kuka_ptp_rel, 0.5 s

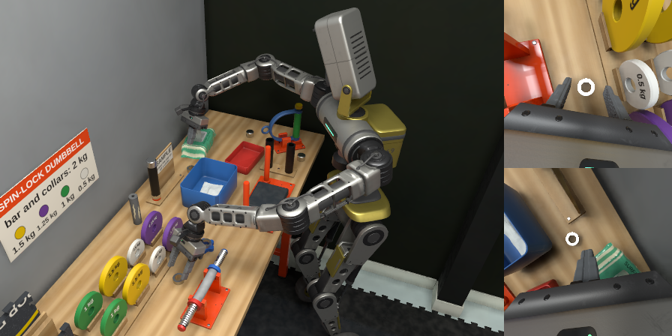R joints 97 61 -113 75 -73 57 -28, 545 -393 109, 27 20 -94, 59 -81 0, 0. L joints 78 20 -93 52 -122 66 72, 660 220 52, 41 23 -88, 50 -87 0, 60. Torso joints 451. Base. Camera 664 1165 1183, -19 -76 -62, -97 22 2

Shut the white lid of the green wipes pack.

R: PTP_REL {A1 2.01, A2 0.94, A3 -2.30, A4 -1.15, A5 2.07, A6 0.32, A7 -2.21}
L: PTP_REL {A1 0.28, A2 0.17, A3 0.04, A4 0.44, A5 0.05, A6 0.36, A7 0.09}
SET_torso({t1 -2.6})
